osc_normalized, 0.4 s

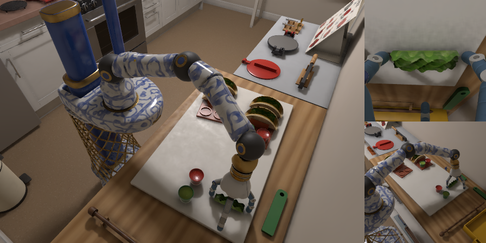R 675 -176 44, 4 -31 -95, 92 -36 15, 129, tips 0 -72 146, 63 36 146, -63 36 147. Base. Camera 715 -507 785, -36 56 -74, 84 55 1

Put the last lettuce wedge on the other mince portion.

[-0.004, -0.003, -0.001, 0.000, 0.000, 0.000, -0.76, 0.000, 0.022, 0.000, -0.020, -0.014, 0.001, 0.014, -0.008, 0.000, 0.000, 0.000, 0.000]
